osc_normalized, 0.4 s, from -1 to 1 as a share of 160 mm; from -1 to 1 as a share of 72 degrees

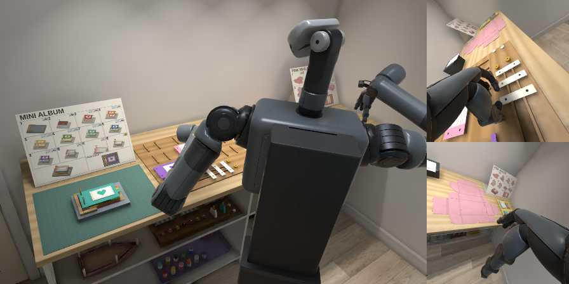R 538 -282 338, 0 0 -100, 100 0 0, 96, tips 17 -13 122, 29 106 123, 6 107 125, -18 107 121. L 390 335 38, -1 0 -100, -85 53 1, 12, tips 17 -27 107, 26 -66 109, 6 -44 75, -13 -40 67. Base. Camera -700 115 847, 84 15 -52, 21 -97 7

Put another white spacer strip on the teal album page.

[0.000, 0.000, 0.000, 0.000, 0.000, 0.000, -1.00, 0.000, 0.000, 0.000, 0.000, 0.000, 0.000, 0.000, 0.000, 0.000, 0.000, 0.000, 0.000, 0.004, -0.010, -0.037, 0.000, 0.000, -0.008, 0.76, 0.000, 0.000, 0.000, 0.000, 0.000, 0.000, 0.000, 0.000, 0.000, 0.000, 0.000, 0.000, 0.000, 0.000, 0.000]
